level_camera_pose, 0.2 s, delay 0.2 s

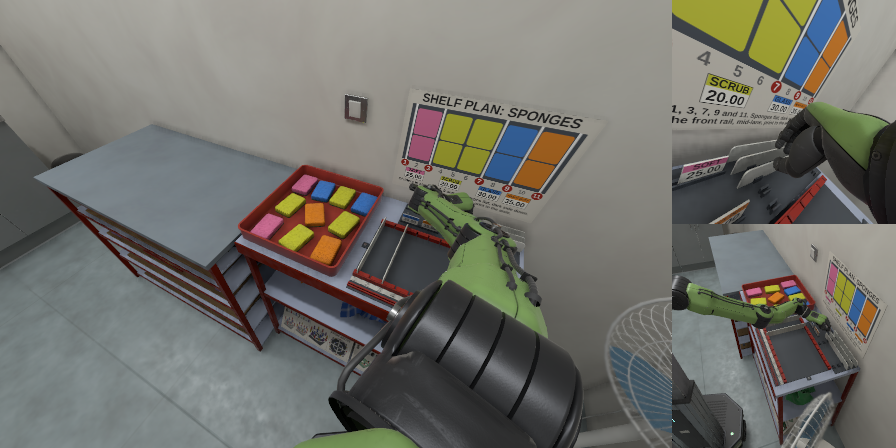R 412 612 645, 39 89 23, 88 -43 18, 13, tips 15 33 124, 24 61 126, 7 60 125, -10 40 66. Base. Head -49 46. Camera 716, 0 72 70, 100 0 0
R603653411539589523588457518013t500500500i500500500m500500500r500500500 B500500500 E500500

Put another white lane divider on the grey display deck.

R614653414538586535576450541013
